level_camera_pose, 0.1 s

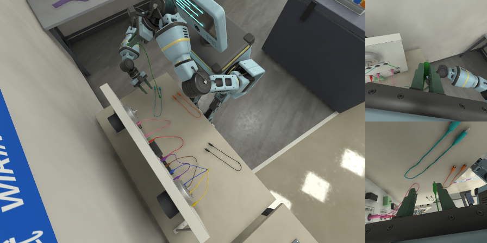R -252 1005 647, 53 74 -41, 61 0 79, 44. L -233 553 602, -74 67 -9, -11 1 99, 11. Base. Camera 1133, -1 93 37, 100 1 0
R437751412553574459561500579044 L442638401426567491489501599011 B500500500

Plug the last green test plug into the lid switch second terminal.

R438753411 L442638401426567491489501599000
